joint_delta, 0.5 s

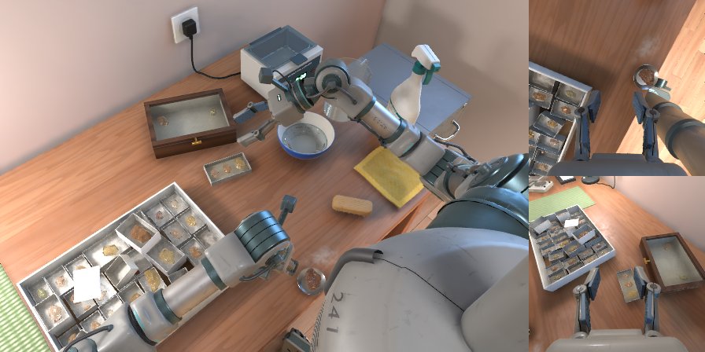R joints 19 37 -7 111 -107 71 -31, 522 -213 960, 48 67 -57, 82 -58 1, 56. L joints 55 16 -83 124 -130 90 30, 281 -76 863, 7 -28 -96, -94 -33 3, 53. Torso joints 378. Base. Camera 66 208 1656, 39 -43 -81, -71 -71 3

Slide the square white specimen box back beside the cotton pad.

R499501501499501500499500 L494739593526626295230500 B500500500
